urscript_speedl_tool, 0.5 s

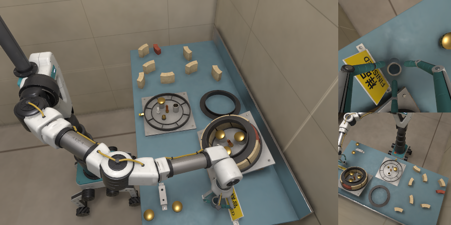R 173 1024 313, -1 100 0, -64 -1 77, 54, tips 0 -33 200, 29 17 200, -29 16 199. Base. Camera 1086, -3 78 62, 100 4 0

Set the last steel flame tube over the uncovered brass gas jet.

speedl(in_tool([-0.001, 0.000, 0.029, 0.00, 0.00, 0.00]), a=5)
rq_move(201)
set_thumb([0.000, 0.019, 0.000])
set_index([-0.019, -0.011, 0.000])
set_middle([0.015, -0.007, 0.000])
set_base([0.000, 0.000, 0.000])
